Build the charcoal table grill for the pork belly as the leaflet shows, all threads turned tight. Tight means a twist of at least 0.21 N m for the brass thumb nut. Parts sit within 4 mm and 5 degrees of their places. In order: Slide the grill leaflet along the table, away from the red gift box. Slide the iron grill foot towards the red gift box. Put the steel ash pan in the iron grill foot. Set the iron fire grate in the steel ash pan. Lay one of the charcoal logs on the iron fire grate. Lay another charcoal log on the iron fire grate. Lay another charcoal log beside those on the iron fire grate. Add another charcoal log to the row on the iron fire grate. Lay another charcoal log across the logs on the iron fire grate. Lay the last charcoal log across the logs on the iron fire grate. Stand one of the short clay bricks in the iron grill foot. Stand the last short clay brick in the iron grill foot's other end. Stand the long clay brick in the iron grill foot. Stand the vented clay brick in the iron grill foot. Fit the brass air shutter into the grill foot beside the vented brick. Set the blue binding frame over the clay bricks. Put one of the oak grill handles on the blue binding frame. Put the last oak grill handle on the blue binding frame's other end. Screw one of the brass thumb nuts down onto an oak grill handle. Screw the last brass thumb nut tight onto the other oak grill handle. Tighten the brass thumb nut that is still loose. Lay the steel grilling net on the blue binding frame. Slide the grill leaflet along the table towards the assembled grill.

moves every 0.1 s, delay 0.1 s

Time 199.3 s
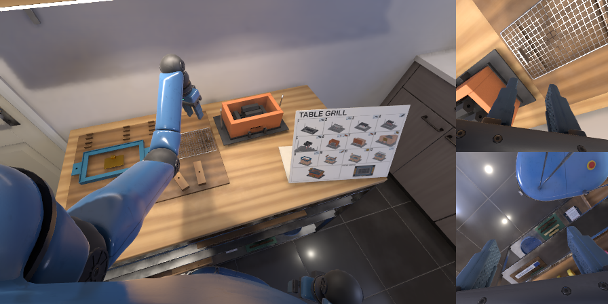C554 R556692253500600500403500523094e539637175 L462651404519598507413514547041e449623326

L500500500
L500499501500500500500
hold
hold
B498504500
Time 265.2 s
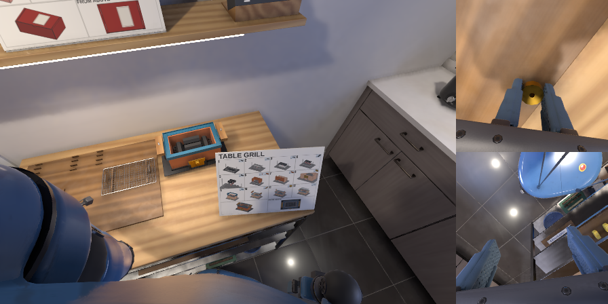C554 R556692253500600500403500523094e539637175 L351714307500600500561500421029e421651269

L504472505500496500500
L511471514500494500500
L519471525500492500500
L527473536500489500500
L532476543500488500500
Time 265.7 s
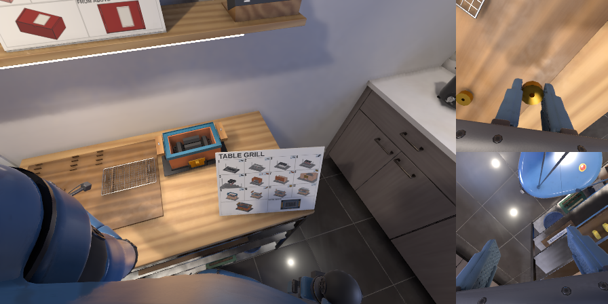C554 R556692253500600500403500523094e539637176 L359699318500600500572500430029e424652272

L534480546500487500500
L535482547500487499500
L535484547501487499500
L535485548501487500500
L536485548500487500500
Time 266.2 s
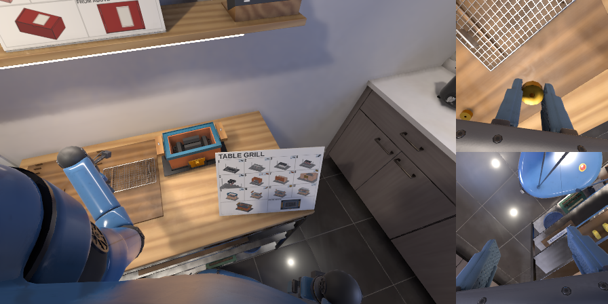C554 R556692253500600500403500523094e539637175 L378689344500600500587500450029e426650282

L536485547500487499500
L536485547501487499500
L535485548501487500500
L535485548500487500500
L535485547500487500500
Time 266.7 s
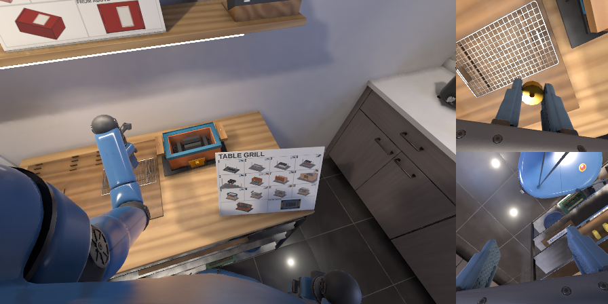C554 R556692253500600500403500523094e539637175 L398681370500600500596500473029e428643299

L534487545501488500500
L533489543501489500500
L528493536500490500500
L521497528501492500500
L513503518501495500500
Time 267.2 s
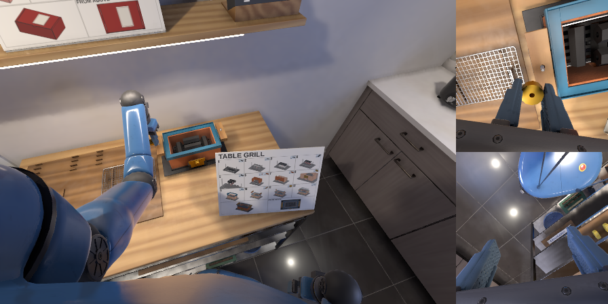C554 R556692253500600500403500523094e539637175 L413676390500600499600500491029e432634313

L507508509
L502507503500499500500
L500503500
L500500500
hold
hold
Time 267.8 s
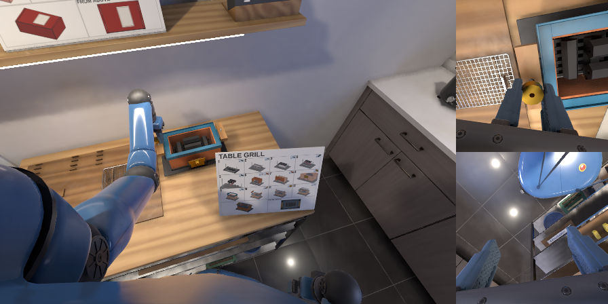C554 R556692253500600500403500523094e539637175 L416679394500600500600500495029e433631316

L500501500
L499503500500499499500
L499504500
L499504500
hold
hold
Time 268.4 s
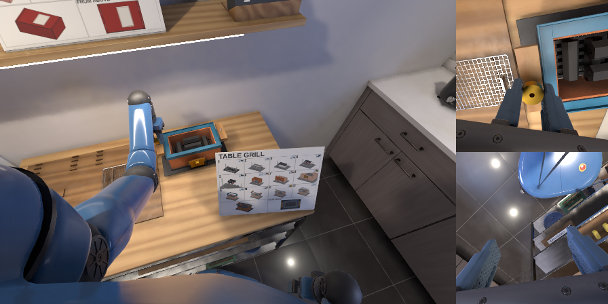C554 R556692253500600500403500523094e539637175 L416681394500600500600500496029e433631316

hold
L500501500
L500503500
L500504500
L501505499
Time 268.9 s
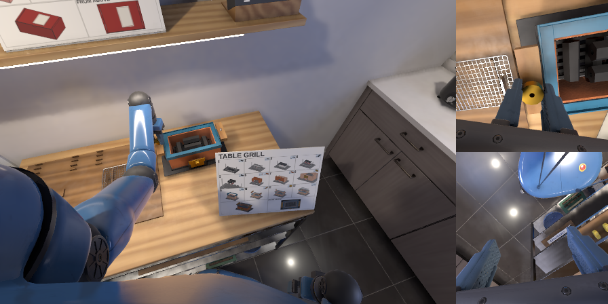C554 R556692253500600500403500523094e539637175 L416682394500600500600500496029e433631316

L501505499501501501500
L500505499
L501503500500500500500
hold
hold
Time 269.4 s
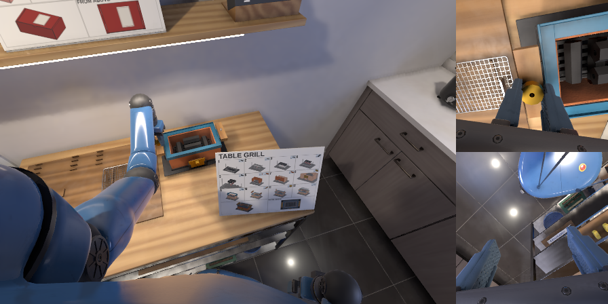C554 R556692254500600500403500523094e539637176 L416684394500600501600500495029e433632316

hold
L501501500500511500500
L501502500500528500500
L501502500500539500500
L501502500500542500500
L501502500499542500500
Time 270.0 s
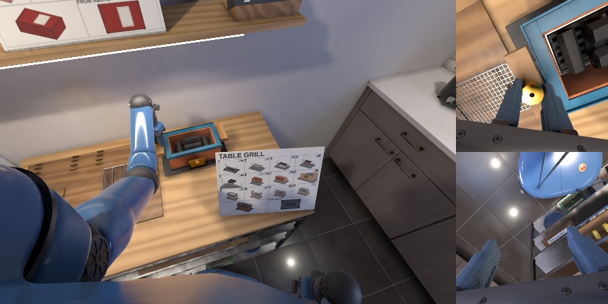C554 R556692253500600500403500523094e539637176 L416684394500600501589501454029e433632316

L501502500499542500500
L501501500500542500500
L501502500500542500500
L501502500500542500500
L501502500500543500500
